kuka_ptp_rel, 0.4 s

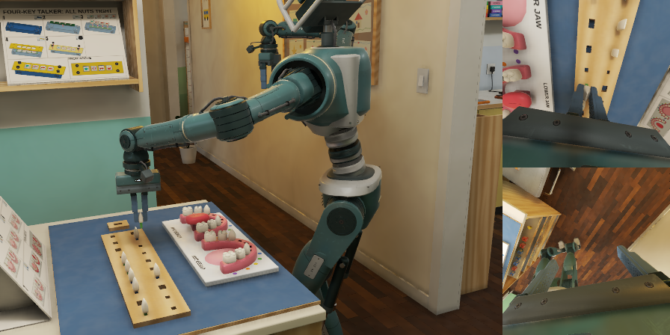R joints -5 116 23 119 -60 91 -144, 335 -345 1165, 0 0 -100, 0 -100 0, 110. L joints 58 78 -72 92 -97 76 -40, 415 479 901, 1 0 -100, 80 59 1, 12. Torso joints 442. Base. Camera -327 1579 1371, 35 -90 -26, -93 -36 -2

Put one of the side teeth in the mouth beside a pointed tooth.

L: PTP_REL {A1 -3.81, A2 4.84, A3 -1.34, A4 24.89, A5 -6.03, A6 -1.60, A7 8.41}
L: GRIP(7.8)
